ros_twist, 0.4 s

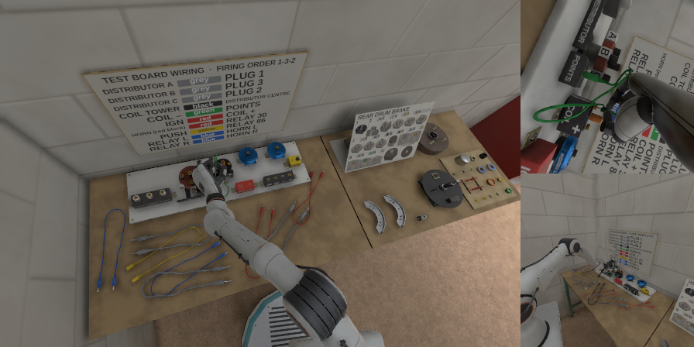R 834 400 111, 84 -45 -30, 49 87 4, 0, tips 24 60 155, 25 85 156, 9 64 89, -14 61 80, -31 59 73. Base. Camera 360 365 989, 43 -14 -89, -9 -99 11

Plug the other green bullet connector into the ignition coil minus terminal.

twist: {linear: {x: -0.001, y: -0.002, z: -0.020}, angular: {x: 0.00, y: 0.00, z: 0.00}}
gripper: {position: 0.000}
thumb: {thumb_x: 0.005, thumb_y: 0.020, thumb_z: -0.011}
index: {index_x: 0.005, index_y: -0.017, index_z: -0.010}
middle: {middle_x: 0.000, middle_y: 0.000, middle_z: 0.000}
ring: {ring_x: 0.000, ring_y: 0.000, ring_z: 0.000}
little: {little_x: 0.000, little_y: 0.000, little_z: 0.000}
cmd_vel: {linear: {x: 0.000, y: 0.000}, angular: {z: 0.000}}
